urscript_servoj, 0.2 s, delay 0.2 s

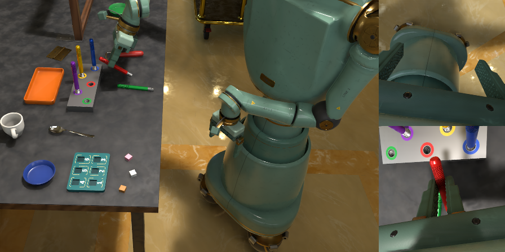R joints 64 74 -72 116 72 -76 102, 492 -387 887, 46 -9 -89, -48 -86 -16, 13. L joints 11 -3 -52 91 40 -117 91, 284 -22 665, 0 0 -100, 0 -100 0, 110. Torso joints 307. Camera 1046 564 1712, -49 -50 -72, -76 65 7
servoj([1.1102, 1.2971, -1.2634, 2.0277, 1.2509, -1.3262, 1.7811]) # right
rq_move(225) # right
servoj([0.1898, -0.0464, -0.8994, 1.5958, 0.6898, -2.0403, 1.5846]) # left
rq_move(0) # left
set_torso([0.307])

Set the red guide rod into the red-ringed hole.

servoj([0.9921, 1.2788, -1.3590, 2.1201, 0.3257, -1.2725, 2.1264]) # right
rq_move(254) # right
servoj([0.1884, -0.0472, -0.8986, 1.6006, 0.6898, -2.0462, 1.5866]) # left
set_torso([0.306])
